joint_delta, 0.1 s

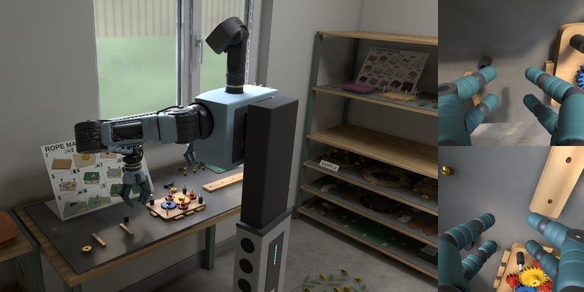R joints 77 59 -100 121 -108 76 60, 381 -201 124, 0 0 -100, -100 -10 0, 34, tips 18 -25 131, 19 25 131, -19 25 131, -19 -25 131. L joints 82 48 -112 114 -102 71 -38, 366 180 85, -11 3 -99, -28 -96 0, 31, tips 19 23 131, 19 -24 131, -19 -23 131, -19 23 131. Torso joints 763. Base. Camera -686 1075 820, 56 -76 -34, -79 -61 4

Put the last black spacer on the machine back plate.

R500500500500499500500499t500499501i500500500m500500499r500501500 L479544492458530478536499t500500500i500500500r500500500 B500500500
